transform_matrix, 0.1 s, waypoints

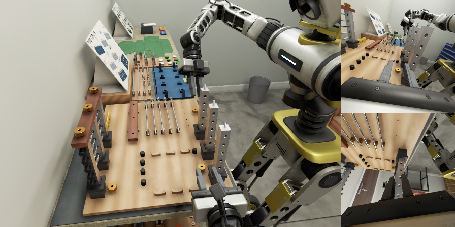R 360 -103 1020, 0 71 -71, -93 -27 -26, 18. L 402 218 968, 0 -99 -11, -100 0 0, 30. Base. Camera 538 584 1419, -10 -82 -57, -99 12 -1
right matrix: 0.376 -0.927 -0.003 0.360 -0.654 -0.268 0.707 -0.103 -0.656 -0.264 -0.707 1.020; gripper: 0.018
left matrix: -0.001 -1.000 -0.002 0.402 -0.113 0.002 -0.994 0.218 0.994 -0.001 -0.113 0.968; gripper: 0.030
base: 0.000 0.000 0.000

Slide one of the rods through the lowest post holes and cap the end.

right matrix: 0.462 -0.887 -0.007 0.363 -0.626 -0.331 0.706 -0.110 -0.629 -0.322 -0.708 1.017
left matrix: 0.002 -1.000 -0.001 0.415 -0.207 0.001 -0.978 0.222 0.978 0.002 -0.207 0.963
